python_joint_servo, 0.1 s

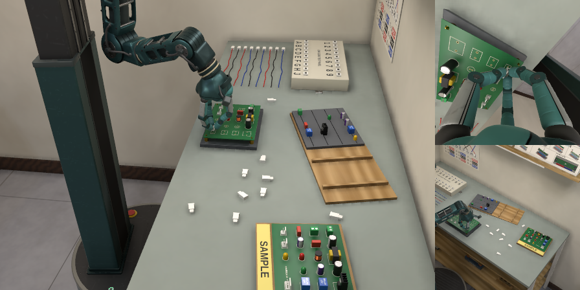R joints 35 -16 126 15 -78 155, 293 -119 57, -8 1 -100, -99 14 8, 6, tips 0 -11 153, 10 6 153, -10 6 153. Torso joints 742. Base. Camera 357 -1232 715, -4 84 -55, 100 2 -4
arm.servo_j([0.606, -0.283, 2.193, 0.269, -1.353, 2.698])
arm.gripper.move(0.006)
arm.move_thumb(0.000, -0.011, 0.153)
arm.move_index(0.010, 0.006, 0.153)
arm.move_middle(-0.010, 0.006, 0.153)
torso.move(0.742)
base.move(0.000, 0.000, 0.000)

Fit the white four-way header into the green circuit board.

arm.servo_j([0.605, -0.284, 2.186, 0.269, -1.345, 2.696])
arm.gripper.move(0.000)
arm.move_thumb(0.000, 0.003, 0.145)
arm.move_index(-0.005, -0.005, 0.142)
arm.move_middle(0.006, -0.005, 0.143)
